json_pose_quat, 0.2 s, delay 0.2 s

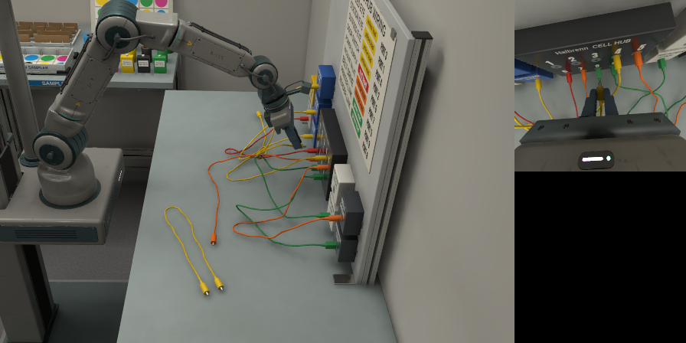R 680 1 147, 46 -4 -89, -8 -100 0, 13. Base. Camera 494 -1257 968, 5 81 -59, 100 -3 4
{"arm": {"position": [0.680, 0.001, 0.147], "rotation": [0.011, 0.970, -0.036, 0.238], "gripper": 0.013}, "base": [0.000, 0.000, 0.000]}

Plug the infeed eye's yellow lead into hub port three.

{"arm": {"position": [0.704, 0.001, 0.136], "rotation": [0.002, 0.971, 0.003, 0.237], "gripper": 0.000}}
